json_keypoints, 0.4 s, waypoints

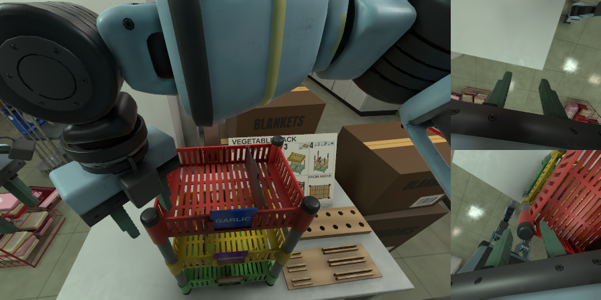R 312 83 415, 0 0 -100, 68 -74 0, 45. L 384 347 354, -1 0 -100, -100 4 1, 45. Base. Head -7 40. Camera 156 -11 659, 76 -10 -64, -13 -99 0
{"right": {"points": [311.3, 82.9, 535.3, 289.6, 106.4, 415.2, 333.5, 58.7, 415.4]}, "left": {"points": [385.3, 346.6, 473.6, 351.2, 348.2, 354.0, 416.2, 345.7, 353.1]}, "base": [0.0, 0.0, 0.000], "head": [-0.127, 0.697]}

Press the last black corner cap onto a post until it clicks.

{"right": {"points": [313.0, 49.1, 575.1, 291.3, 72.6, 455.0, 335.3, 25.0, 455.2]}, "left": {"points": [385.2, 346.4, 473.6, 351.0, 348.0, 354.1, 416.1, 345.5, 353.2]}}
